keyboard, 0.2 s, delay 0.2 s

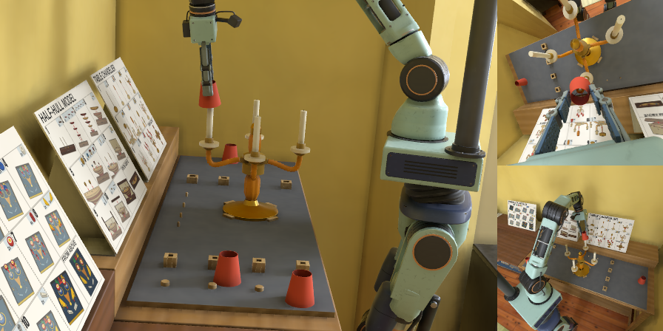R -87 264 1786, 10 97 23, 1 23 -97, 44. Base. Camera 1418, 2 26 97, 100 -6 0

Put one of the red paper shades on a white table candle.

> d2 f1 w4 k2 j1 x2
